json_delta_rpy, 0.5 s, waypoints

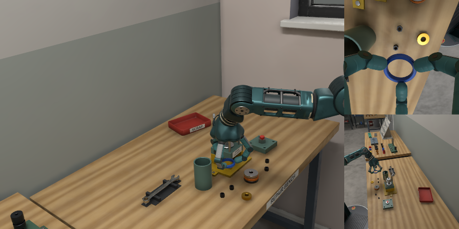R 310 305 122, -1 0 -100, -99 -17 1, 42, tips 0 -32 138, 24 14 136, -24 14 136. Base. Camera -562 748 729, 87 -28 -41, -33 -94 -7

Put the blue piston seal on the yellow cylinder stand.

{"arm": {"position": {"x": 77.7, "y": -36.5, "z": 77.8}, "rotation": {"roll": 0.1, "pitch": -0.1, "yaw": -4.1}, "grip": 0.19, "thumb": {"thumb_x": 0.0, "thumb_y": 10.0, "thumb_z": -5.0}, "index": {"index_x": -12.0, "index_y": -7.0, "index_z": -7.0}, "middle": {"middle_x": 12.0, "middle_y": -7.0, "middle_z": -7.0}}}
